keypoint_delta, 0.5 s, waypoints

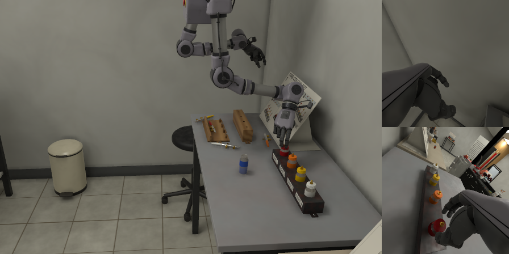R 417 718 1423, 0 100 0, -43 0 -90, 44, tips 15 17 124, 23 76 126, 5 76 125, -11 40 66, -27 38 59. L 421 573 2145, 39 88 -27, -57 0 -82, 28, tips 15 -17 125, 23 -76 126, 5 -43 74, -11 -40 66, -27 -38 59. Base. Camera 826, 1 42 91, 100 -1 0

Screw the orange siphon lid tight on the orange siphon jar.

R507476422486499501513499501t500499500i500500499m500501499r500500500l500500500 L500500500502500503497500496t500500500i500500500m500500499r500500500l500500500 B500500500
